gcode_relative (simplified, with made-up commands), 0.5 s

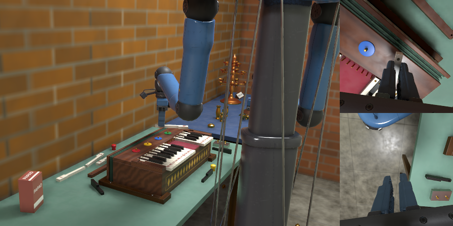R 391 -102 186, 1 0 -100, 24 97 1, 15. L 431 321 174, 0 1 -100, 100 -2 0, 10. Base. Camera -1197 371 677, 96 -5 -27, -4 -100 4

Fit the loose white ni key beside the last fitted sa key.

T2 G91 G1 X-40.2 Y-49.5 Z-0.4 A0.1 B0.2 C-19.6 S0.0
